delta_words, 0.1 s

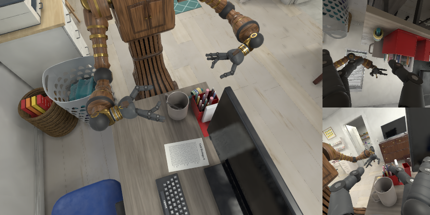R -74 624 383, 90 -1 44, 43 26 -86, 57, tips 0 -38 145, 23 102 129, 0 37 147, -23 102 129. L 253 795 633, -78 43 -45, 52 7 -85, 59, tips 0 39 145, 23 -102 129, 0 -38 147, -23 -103 129. Camera 928, -6 88 47, 100 7 0

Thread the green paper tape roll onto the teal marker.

done
